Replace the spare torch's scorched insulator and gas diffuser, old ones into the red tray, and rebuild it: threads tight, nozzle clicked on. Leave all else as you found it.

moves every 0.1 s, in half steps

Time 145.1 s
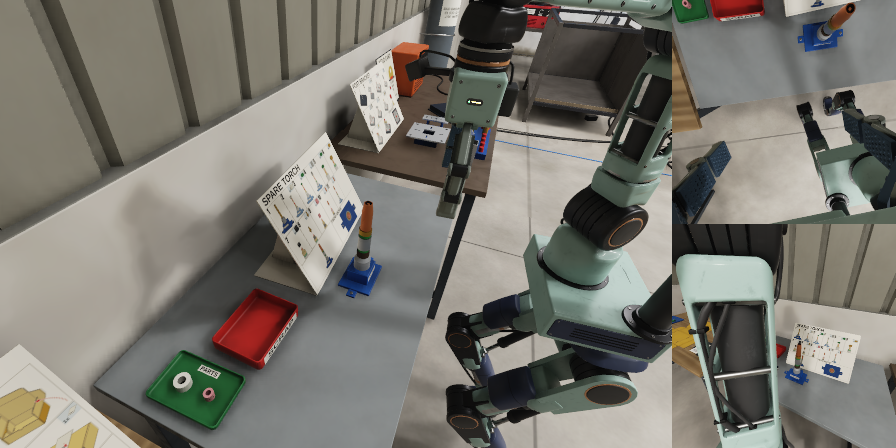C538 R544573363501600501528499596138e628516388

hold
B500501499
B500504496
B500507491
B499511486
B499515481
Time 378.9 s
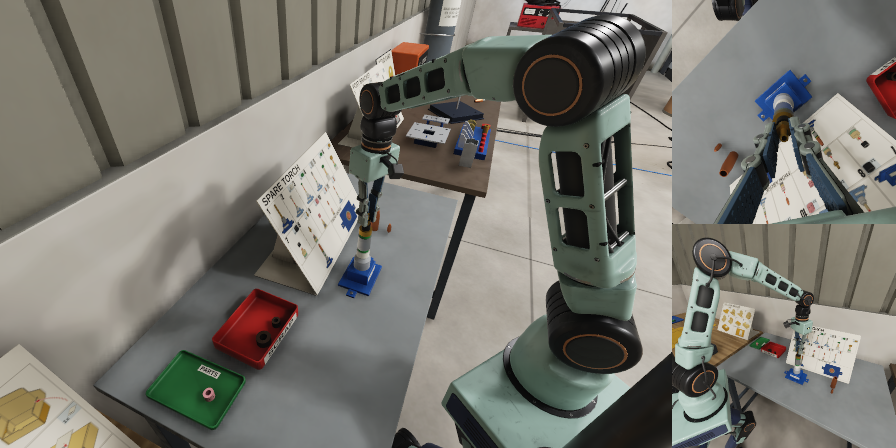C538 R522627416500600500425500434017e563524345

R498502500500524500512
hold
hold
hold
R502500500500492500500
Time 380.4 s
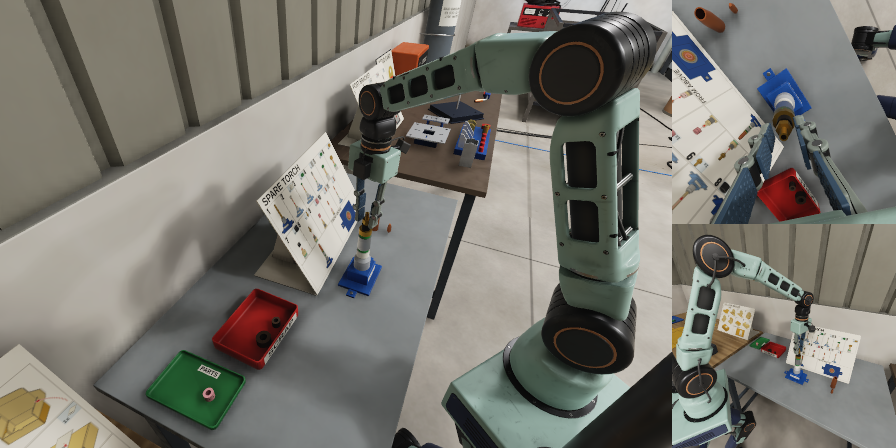C538 R522627416500600500582501442029e569522349

R500500502500388500500
R500500500500388498500
R500500500502390498500
R500500500502388500500
R502500500500388500500
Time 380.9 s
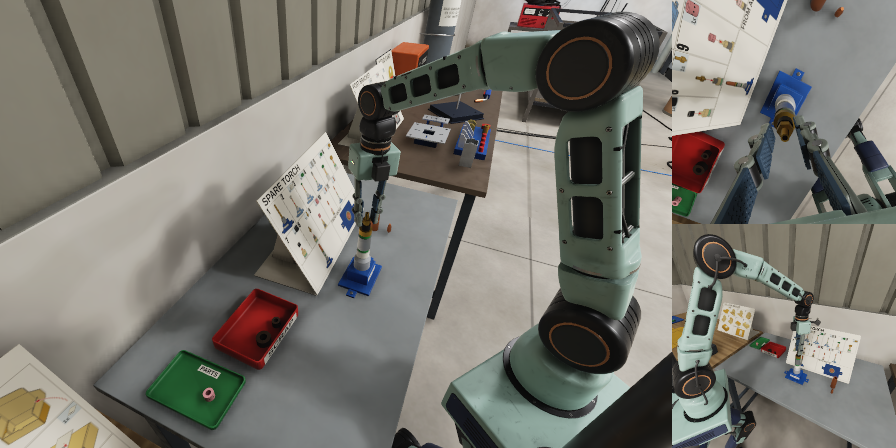C538 R522627416500600500591500541029e572522351

R502500500500388500500
R500500500502388500500
R500500500502388500500
R500500500502388498500
R500500500502390498500
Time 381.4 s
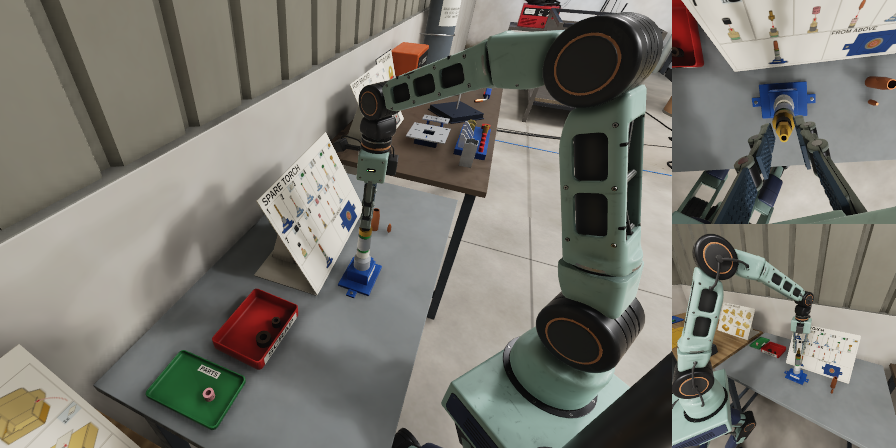C538 R522627416500600501510499600029e575522353

R500500500500388498500
R500500500500388500500
R500500500500390500500
R500500500502388500500
R500500500502386500500
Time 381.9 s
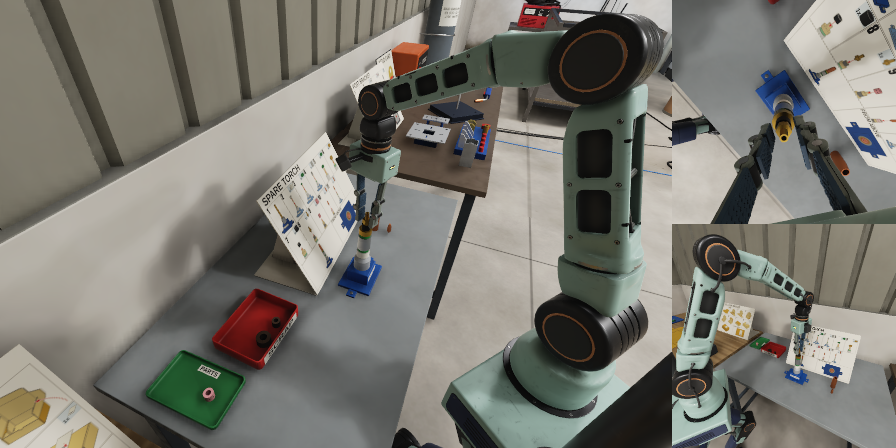C538 R522627416500600500419499558029e577522356

R500500500502386500500
R500500500502388498500
R500500500500388498500
R500500500500390500500
R500500500500396500480
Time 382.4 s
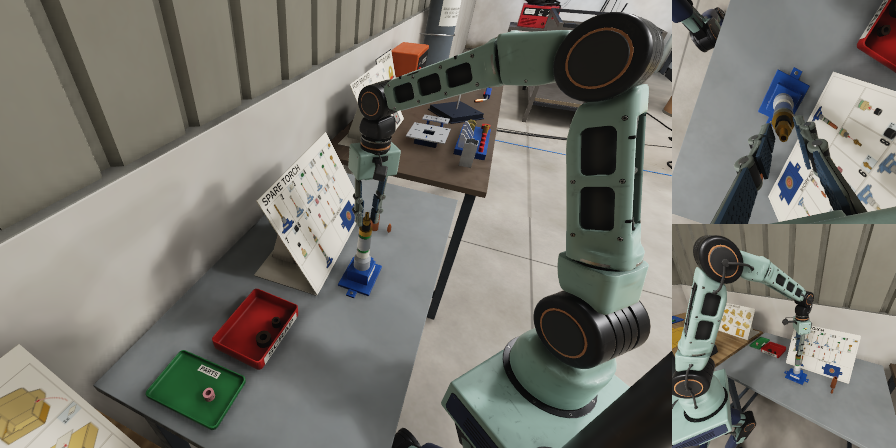C538 R522627416500600500409500459029e580523358

R500500500500436500500
R500500500500476500500
hold
hold
hold
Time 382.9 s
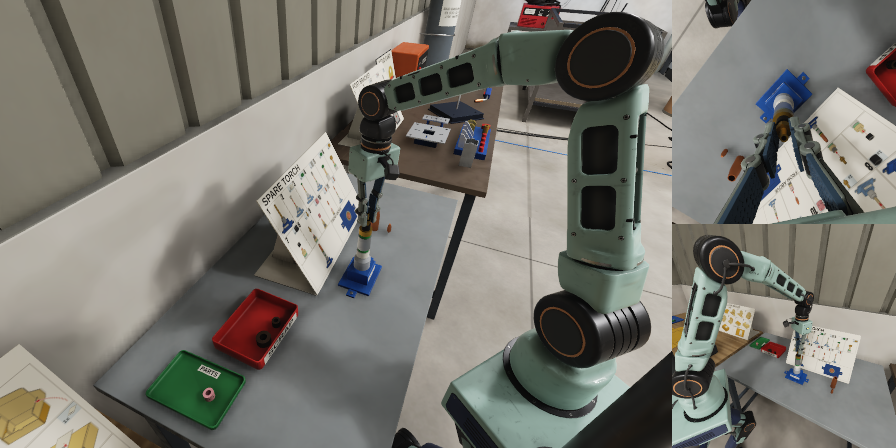C538 R522627416500600500419500442017e581523359

hold
hold
R500500500500550500500
R500500500500598500500
R500500500500614500500
R500500500500616502500
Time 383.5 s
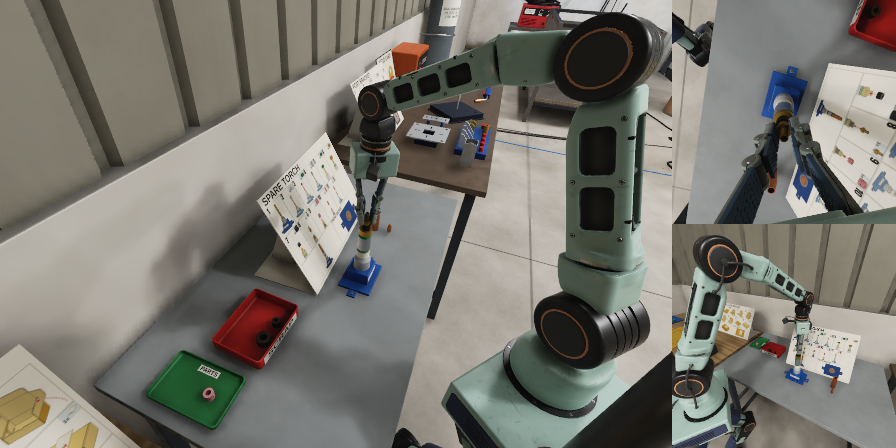C538 R522627416500600500400500495017e579523358

R500500500500618502500
R500500500498616502500
R500500500498618502500
R500500500498618502500
R500500500498618500500
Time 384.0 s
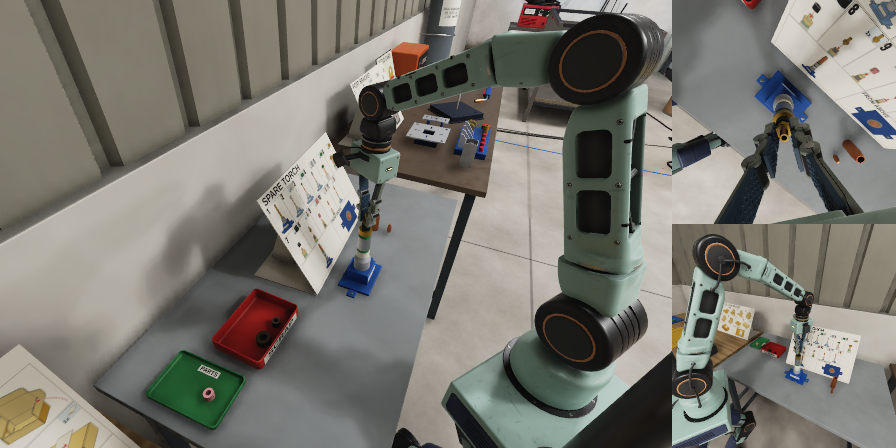C538 R522627416500600500450500587017e577522355

R500500500498618500500
R500500500500616500500
R500500500498618502500
R500500500498616502500e485502487
R500500500498616500500
